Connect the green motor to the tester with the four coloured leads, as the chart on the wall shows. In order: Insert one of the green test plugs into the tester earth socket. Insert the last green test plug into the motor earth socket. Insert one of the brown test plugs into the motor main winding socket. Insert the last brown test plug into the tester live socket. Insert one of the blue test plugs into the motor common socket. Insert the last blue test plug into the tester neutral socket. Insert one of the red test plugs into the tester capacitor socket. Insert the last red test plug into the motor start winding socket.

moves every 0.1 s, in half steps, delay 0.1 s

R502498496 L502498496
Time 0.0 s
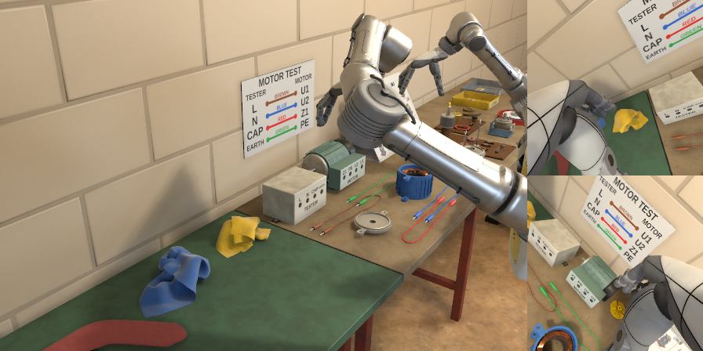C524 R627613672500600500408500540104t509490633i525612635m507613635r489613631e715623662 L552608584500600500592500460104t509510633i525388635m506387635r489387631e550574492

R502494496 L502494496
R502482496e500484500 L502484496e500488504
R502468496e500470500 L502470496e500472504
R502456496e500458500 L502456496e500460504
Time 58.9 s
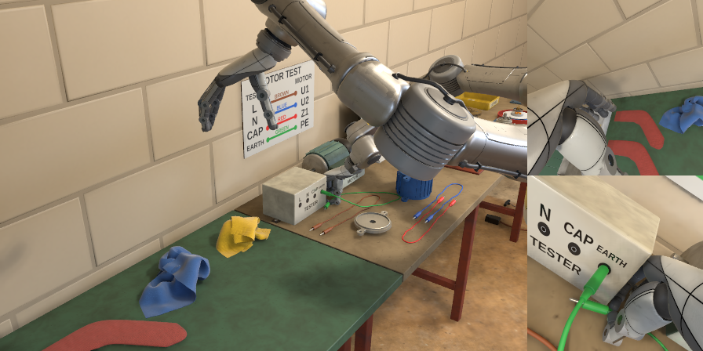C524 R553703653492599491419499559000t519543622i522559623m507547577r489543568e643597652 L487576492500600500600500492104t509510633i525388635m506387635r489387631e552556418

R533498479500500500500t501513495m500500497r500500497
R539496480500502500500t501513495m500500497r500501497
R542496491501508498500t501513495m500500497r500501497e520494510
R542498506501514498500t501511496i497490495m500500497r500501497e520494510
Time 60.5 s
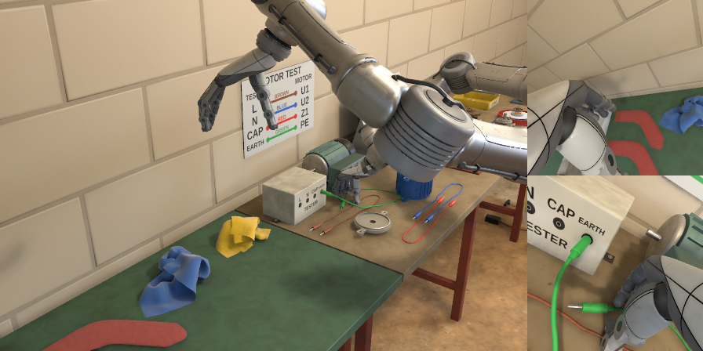C524 R567703653491599491428499570009t517533622i518569623m507547580r489543571e653596657 L487576492500600500600500492104t509510633i525388635m506387635r489387631e552557418

hold
hold
R501498498
hold
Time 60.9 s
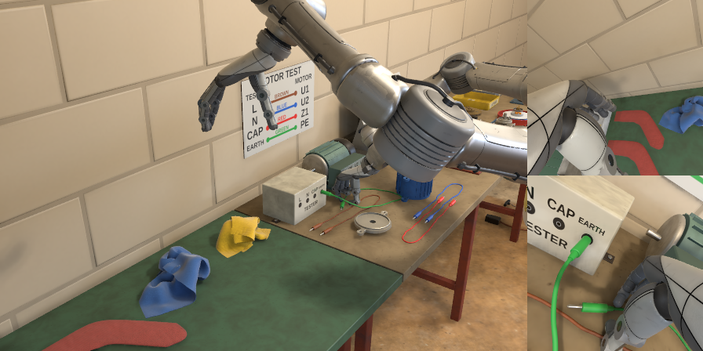C524 R567703653491599491428499570009t517533622i518569623m507547580r489543571e653596657 L487576492500600500600500492104t509510633i525388635m506387635r489387631e552557418

hold
hold
hold
R502498499500496500500
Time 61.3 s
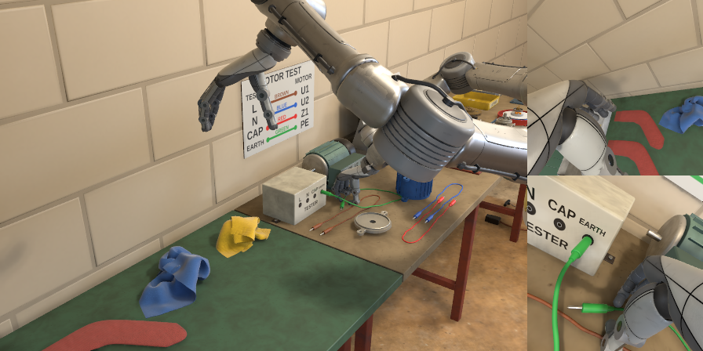C524 R566703653491599491428499570009t517533622i518569623m507547580r489543571e653596657 L487576492500600500600500492104t509510633i525388635m506387635r489387631e552557418

R499498498500490500500
R495498494500480500500
R494498492500472500500
R493498490500468500500
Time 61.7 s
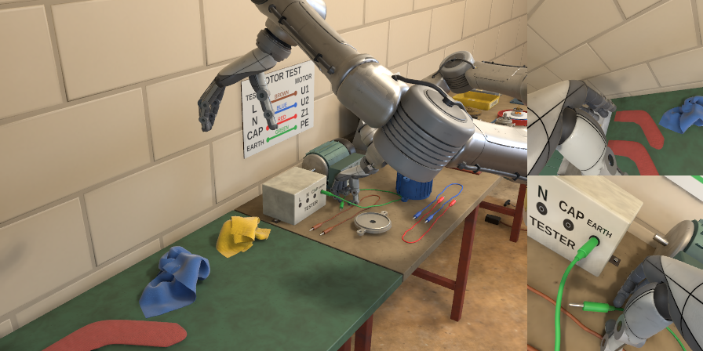C524 R565703652492599491421500561009t517533622i518569623m507547580r489543571e653595657 L487576492500600500600500492104t509510633i525388635m506387635r489387631e552557418

R491498487498466499500
R494500484498468499500
R494500484500470500500
R498500485500478500500
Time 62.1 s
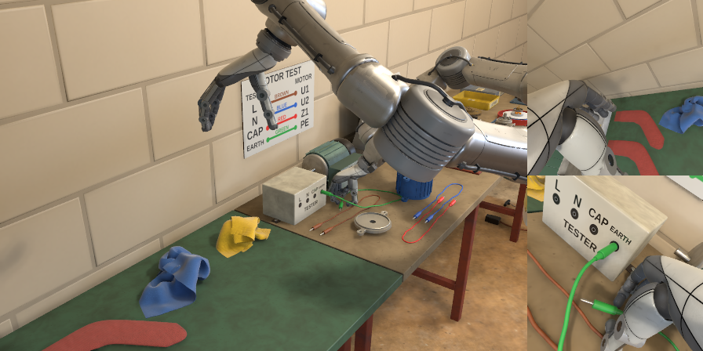C524 R564703649495599489410500543009t517533622i518569623m507547580r489543571e649591656 L487576492500600500600500492104t509510633i525388635m506387635r489387631e552557418

R500500487499486502500i500500501
R504500495499492502500
hold
hold
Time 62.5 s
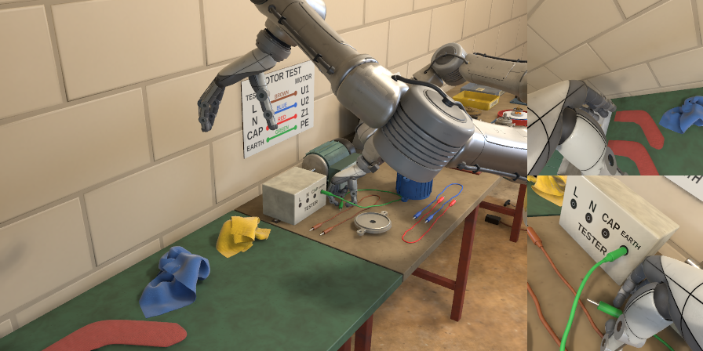C524 R563703648496599489405500532009t517533622i518569624m507547580r489543571e645588654 L487576492500600500600500492104t509510633i525388635m506387635r489387631e552557418

Ri500499500
R504500495
R504500493501498498500
R505500491
R505502491500498500500
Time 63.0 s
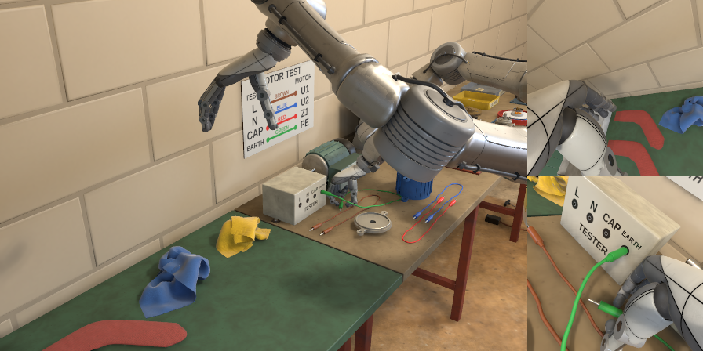C524 R563703647496599489405500531009t517533622i518569624m507547580r489543571e644587653 L487576492500600500600500492104t509510633i525388635m506387635r489387631e552557418

R504504493
hold
Ri500501501
Rt500502500i500499501
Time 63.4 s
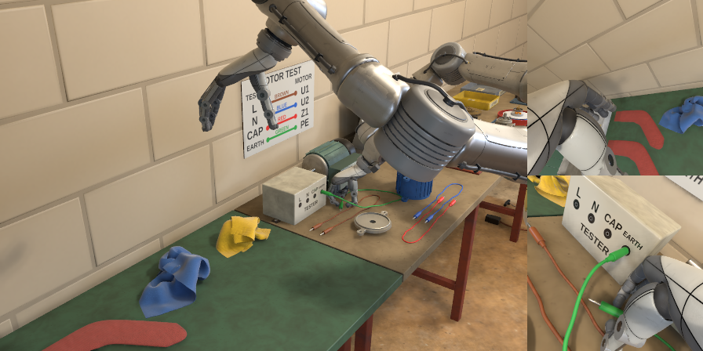C524 R563703647496599489405500531009t517533622i518568623m507547580r489543571e644587653 L488576492500600500600500492104t509510633i525388635m506387635r489387631e552557418

Rt501505500i501496500
Ri501495500
Rt501505500
Rt501505500i500496500
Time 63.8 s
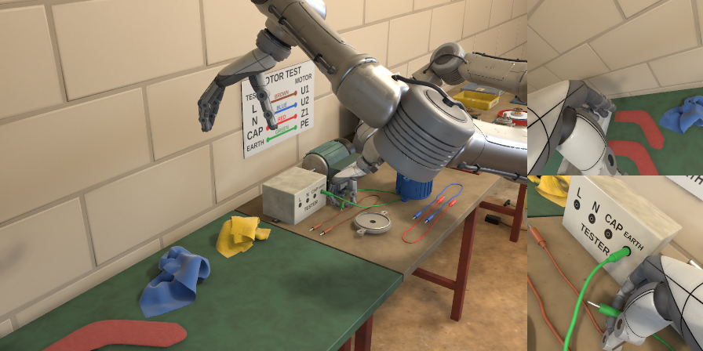C524 R563703647496599488405500531002t517537622i519564623m507547580r489543571e644587653 L487576492500600500600500492104t509510633i525388635m506387635r489387631e552557418

Rt500501500i499501500
Rt501512495i502488494m500500498r500500499
Rt503524488i505477485m500500496r500500497
Rt504532482i507470478
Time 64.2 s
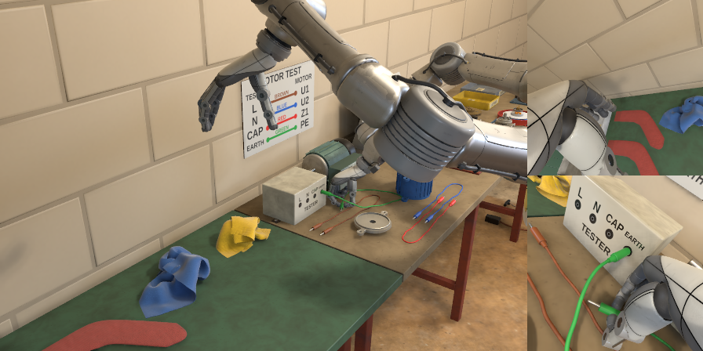C524 R563703647496599489405500530000t518540622i519562622m507547579r489543570e644587653 L487576492500600500600500492104t509510633i525388635m506387635r489387631e552557418

Rt504531483i507471480m500500497r500500497
Rt503531483m500500497r500500497
Rt503531483m500500497r500500497
Rt503531483m500500497r500501497
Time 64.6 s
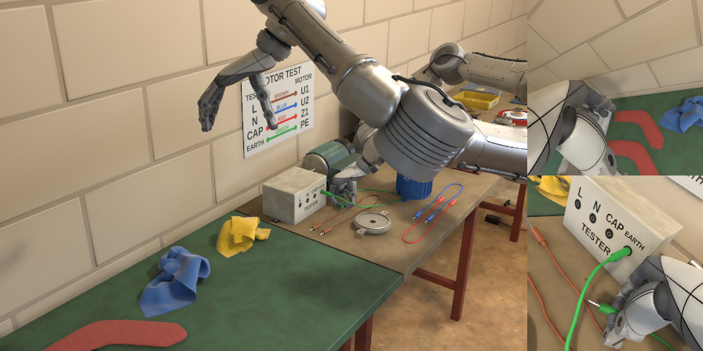C524 R563703647496599489405500530000t518541621i519561622m507547575r489543566e644587653 L487576492500600500600500492104t509510633i525388635m506387635r489387631e552557418

R505500497t503530484m500500497r500501497
R505488497t503530484m500500497r500501497
R505472497t503530483m500500497r500501497
R508446500500506500500t503530483m500500497
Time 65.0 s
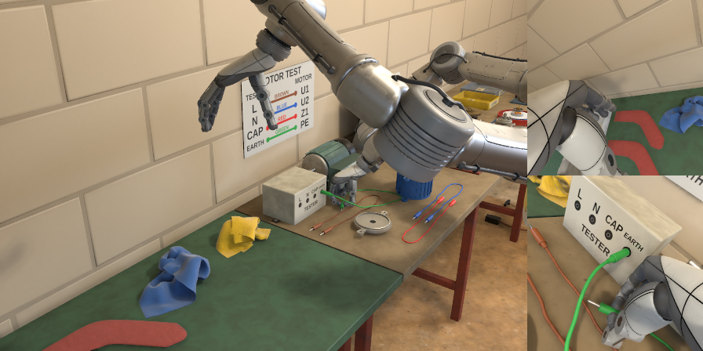C524 R563702647496599489405500531000t518541621i519561622m507547571r489545562e644587653 L487576492500600500600500492104t509510633i525388635m506387635r489387631e552557418

R514426502500514500500t503530483m500501498r500501499e526450510
R525422507498528499500t503530483r500502499e543460517
R530430513498542499500t503530483m500501499e549474518
R533460516499550498500t503530483
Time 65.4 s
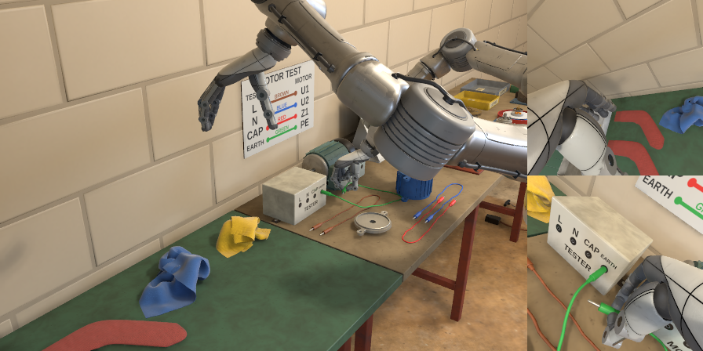C524 R566687648495599489411500545000t518541621i519561622m507548568r489546560e651578656 L487576492500600500600500492104t509510633i525388635m506387635r489387631e552556418

R528482517498554499500t503530483
R528496517500556500500t503530483
R528500517500556500500t503530483
R529502515501554498500t503530483
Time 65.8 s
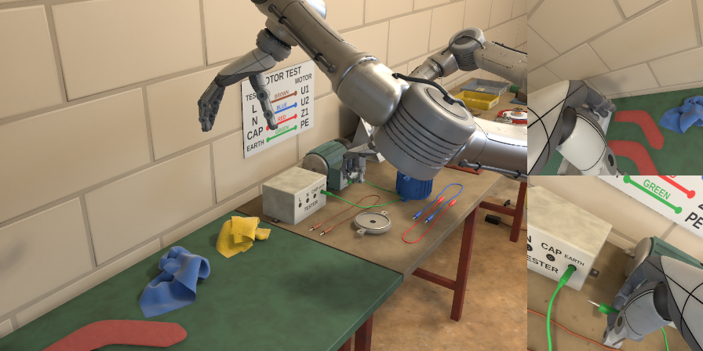C524 R572683652490599491435501576000t518541621i519561622m507548568r489547560e658578659 L487576492500600500600500492104t509510633i525388635m506387635r489387631e552556418

R530502513499554498500t503530483
R529502515498556499500t503530483
R529502515498556499500t503530483i507471479e481512494
R530502517499556498500t503530483e474506490
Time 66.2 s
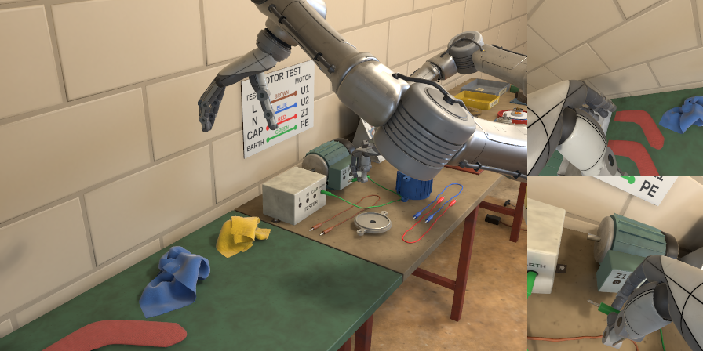C524 R577683656487599494470502595000t518541621i519561622m507548568r489547560e657580659 L487576492500600500600500492104t509510633i525388635m506387635r489387631e552556418

R528502517501556498500t503530483e474508490
R529502515501554498500t503530483e481520494
R529502515499554498500t503530483e483518495
R529502515498556499500t503530483
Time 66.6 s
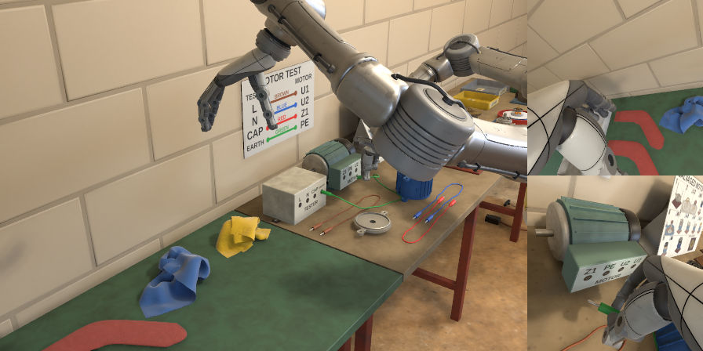C524 R583684659486599499510503599000t518541621i519561622m507548568r489547560e654582658 L487576492500600500600500492104t509510633i525388635m506387635r489387631e552556418

R529502515498556499500t503530483
R528502517498554499500t503530483
R524504517498552499500t503530483
R508516523496550501500t503530483
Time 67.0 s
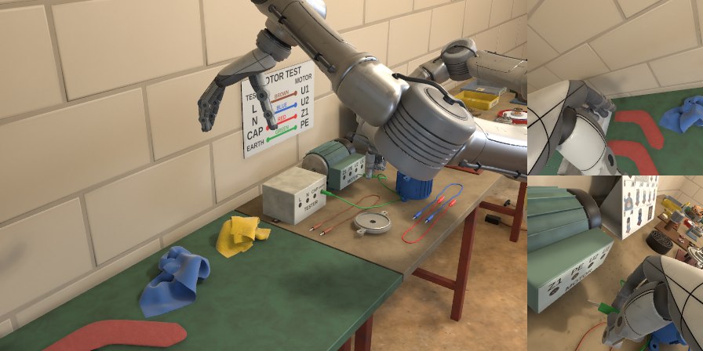C524 R589684663486599503549504587000t518541621i519561622m507548568r489547560e652585657 L487576492500600500600500492104t509510633i525388635m506387635r489387631e552556418

R492526529495542503500t503530483
R479524529494526505500t503530483
R478514525497512503500t503530483
R487504515t503530483
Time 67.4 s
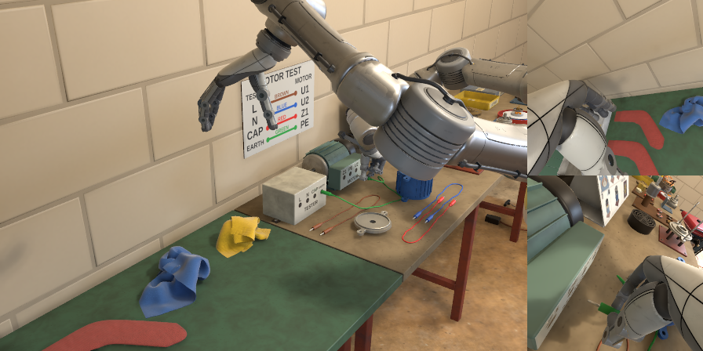C524 R586689669485599503569508571000t518541621i519561622m507548568r489547560e648592655 L487576492500600500600500492104t509510633i525388635m506387635r489387631e552556418

Rt503530483
Rt503530483
Rt503530483
R502498501t503530483
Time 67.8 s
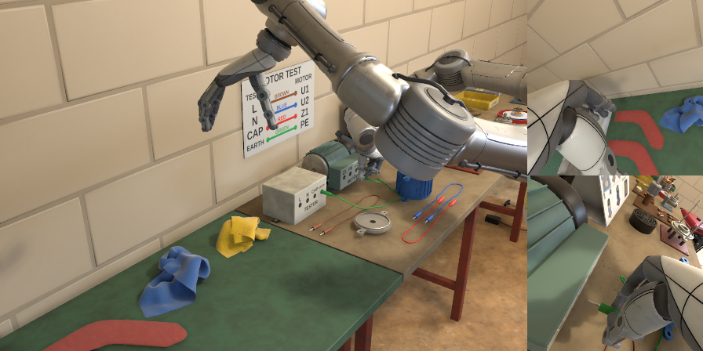C524 R585689670485599503570509571000t518541621i519561622m507548568r489547560e647593655 L487576492500600500600500492104t509510633i525388635m506387635r489387631e552556418

R499498502t503530483
R496498505t502530483
R494496507t502530483
R494496507t502530483
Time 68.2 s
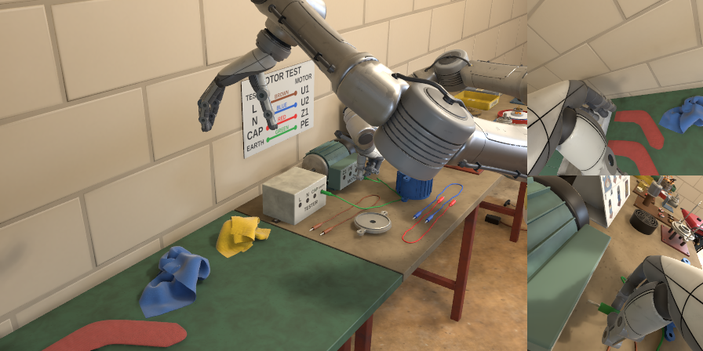C524 R584689671485599503570508571000t518541621i519561622m507548568r489547560e647593655 L487576492500600500600500492104t509510633i525388635m506387635r489387631e552556418

R496496505t502530483
R496498505t502530483
R494498507t502530483
R494498507t502530483
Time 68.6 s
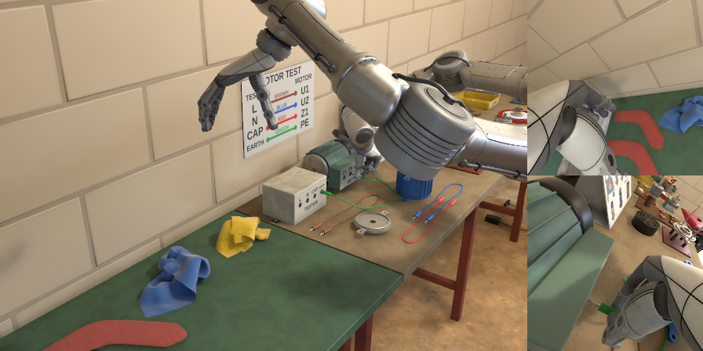C524 R582689672485599503570509571000t518541621i519561622m507548568r489547560e646593654 L487576492500600500600500492104t509510633i525388635m506387635r489387631e552556418

R496498505t502530483
R496498505t502530483
Rt502530483
Rt502530483
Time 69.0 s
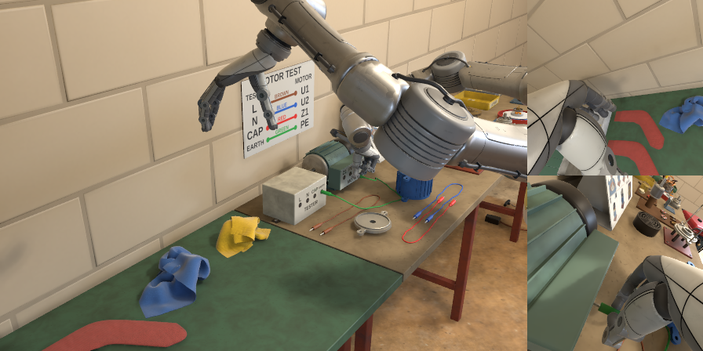C524 R581689673485599503570508571000t518541621i519561622m507548568r489547560e645594654 L487576492500600500600500492104t509510633i525388635m506387635r489387631e552556418

Rt502530483
Rt502530483
Rt502530483
R496498505t502530483
R493498508t502530483
R493498508t502530483
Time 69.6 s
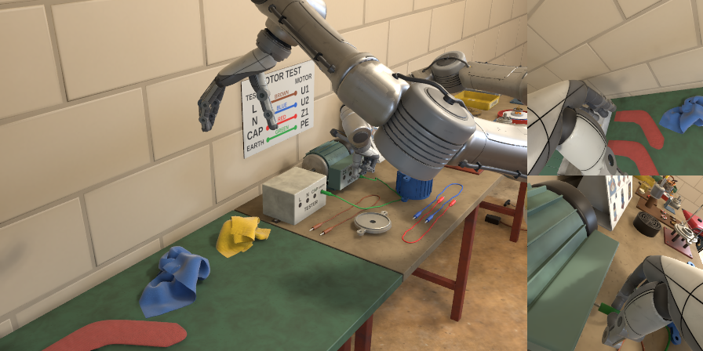C524 R581689673485599503570508571000t518541621i519561622m507548568r489547560e644594653 L487576492500600500600500492104t509510633i525388635m506387635r489387631e552556418

R493500508t502530483
R493498510t502530483
R491498510t502530483
R488498513t502530483
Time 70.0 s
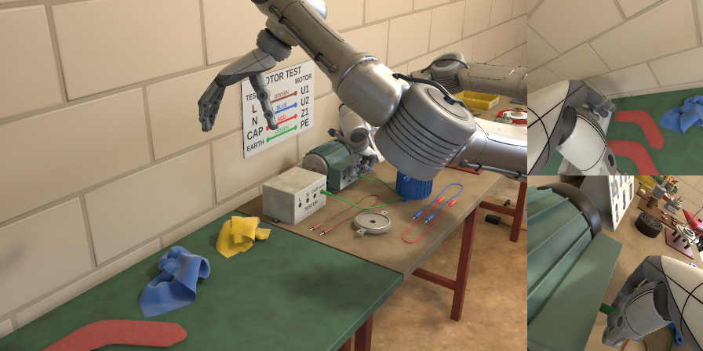C524 R579689674485599503570508571000t518541621i519561622m507548568r489547560e643594653 L488576492500600500600500492104t509510633i525388635m506387635r489387631e552556418

R485500514t502530483
Rt504531483
Rt504531483
R496498505t504531483
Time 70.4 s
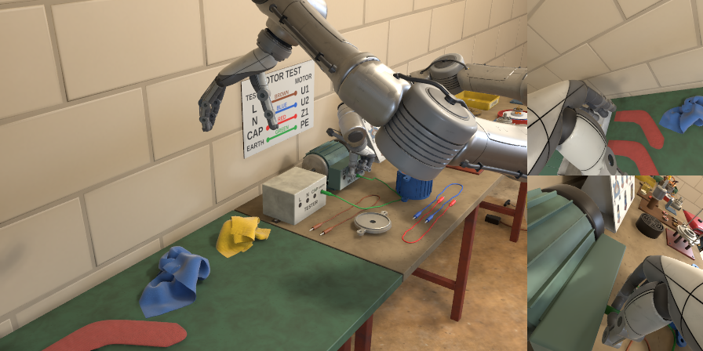C524 R578689675485599503570508571000t518541621i519561622m507548568r489547560e642595652 L488576492500600500600500492104t509510633i525388635m506387635r489387631e552556418

R501498504t504530483
R504498501t504530482i507471479
R504498499t504530482
R504498499t504530483
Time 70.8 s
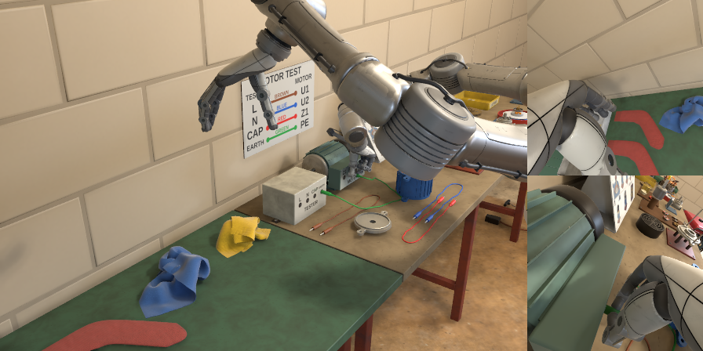C524 R578689675485599503570509571000t518542621i519561622m507548568r489547560e643595652 L487576492500600500600500492104t509510633i525388635m506387635r489387631e552556418

Rt504530483
Rt504530483
Rt504530482
Rt504530482
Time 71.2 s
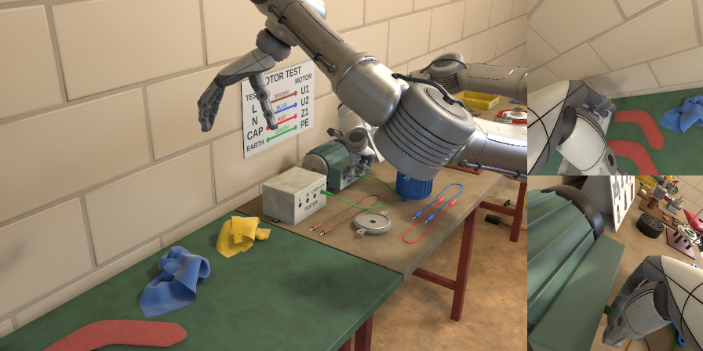C524 R578689675485599503570509571000t518542621i519561622m507548568r489547560e643594653 L487576492500600500600500492104t509510633i525388635m506387635r489387631e552556418

Rt504530482
R504498499t504530483
Rt504531483
Rt504531482
Rt504530482
Rt504530482
Rt504530482
Rt501516493i503484492
Rt500501500i500499500
R504498499t500499500i499500500
Ri499501499
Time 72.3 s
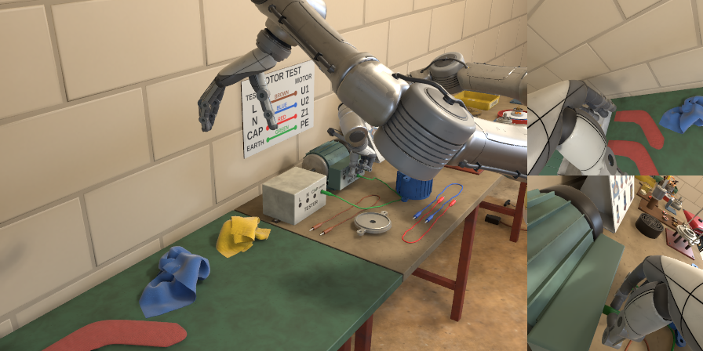C524 R579689675485599503570508571000t518540622i520562623m507548568r489547560e643594653 L487576492500600500600500492104t509510633i525388635m506387635r489387631e552556418

Rt500500499
Rt500500499i500501499
Rt499496500i499504500m500500501
Rt499494500i499506501m500499506r500498505
Rt499494501m500498508
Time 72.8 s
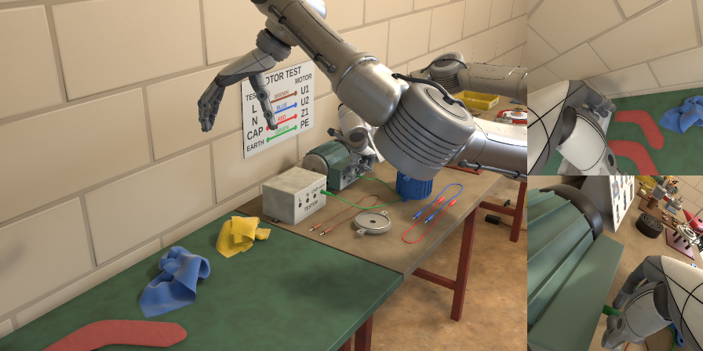C524 R579689675485599503570508571002t518538621i519565622m507548568r489547560e643594653 L487576492500600500600500492104t509510633i525388635m506387635r489387631e552556418

Rt500497501i500502501m500499508r500499506
R504490499m499500506r500499506
R507474496r500499505
R519460485m500500502r500499504
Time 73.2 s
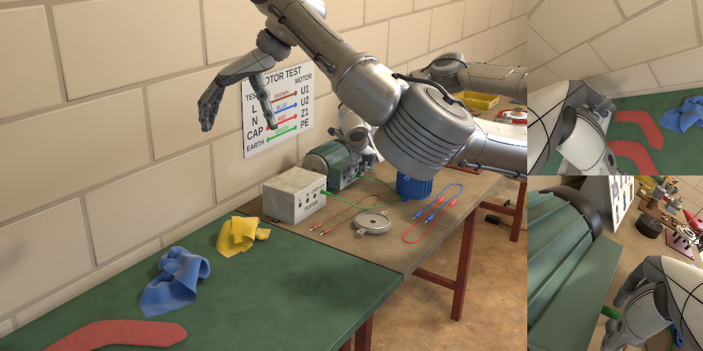C524 R579688675485599503570508571009t517533622i518569623m507547578r489544569e643594653 L487576492500600500600500492104t509510633i525388635m506387635r489387631e552556418

R536454469500498500500
R533462451500486500500m500500501
R510480438500466500500
R486494433502452499500
